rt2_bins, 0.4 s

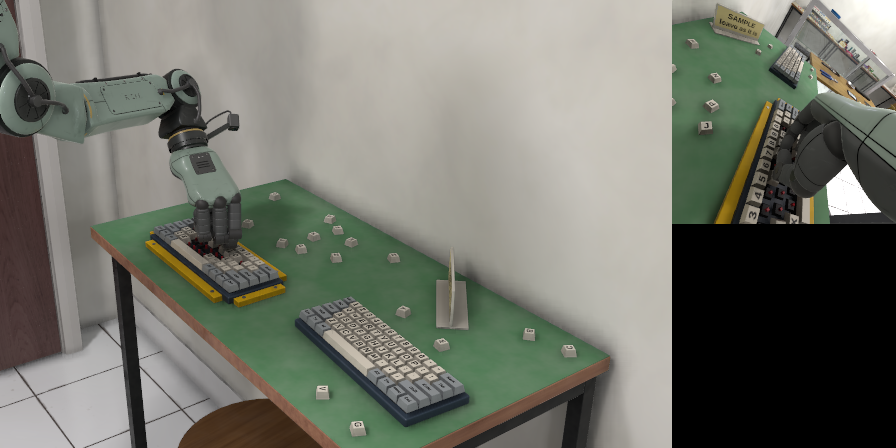R 412 270 30, 3 -4 -100, 41 -91 5, 0, tips 22 46 129, 25 65 131, 8 52 89, -13 48 80. Base. Camera 506 -1042 650, 6 91 -41, 100 -7 1

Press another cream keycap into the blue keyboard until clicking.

0 128 128 115 127 128 116 255 128 130 127 128 125 126 128 128 126 128 128 126 128 128 128
